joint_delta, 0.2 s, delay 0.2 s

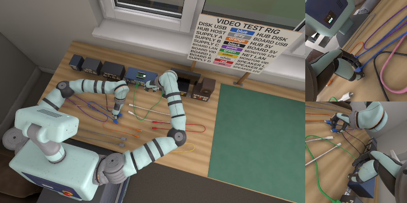R joints 83 72 -46 81 147 -96 -35, 606 -263 852, 6 0 -100, 0 100 0, 24, tips 13 22 104, 20 58 105, 6 57 105. L joints 110 13 -79 67 -95 117 35, 433 -98 772, 0 0 -100, 100 -5 0, 19, tips 13 -22 105, 20 -54 105, 5 -54 105. Torso joints 91. Base. Camera 169 -403 1792, 36 11 -93, 26 -96 -1

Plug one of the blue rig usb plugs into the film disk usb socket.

R501500500500500500500501t500500500i500500500m500501500 L499499499500500500499481t500494500i500510500m500507500 B500500500
